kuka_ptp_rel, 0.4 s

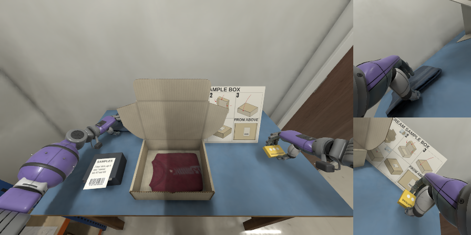R joints 66 107 -75 120 40 -14 52, 398 -432 120, 17 1 -98, 98 8 17, 39, tips 14 18 124, 21 73 126, 3 73 125, -12 72 122. L joints 57 37 -29 64 98 -26 -58, 673 265 45, 48 -24 -84, -75 38 -54, 48, tips 15 -15 125, 21 -78 126, 4 -78 125, -12 -78 121. Torso joints 440. Base. Head -6 41. Camera 167 -9 532, 75 -8 -66, -10 -99 0

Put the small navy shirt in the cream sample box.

R: PTP_REL {A1 -0.05, A2 -0.06, A3 0.07, A4 -0.03, A5 0.05, A6 -0.05, A7 -0.04}
R: GRIP(24.5)
L: PTP_REL {A1 -2.70, A2 -10.32, A3 19.23, A4 -6.07, A5 16.06, A6 -7.89, A7 -30.30}
L: GRIP(47.6)
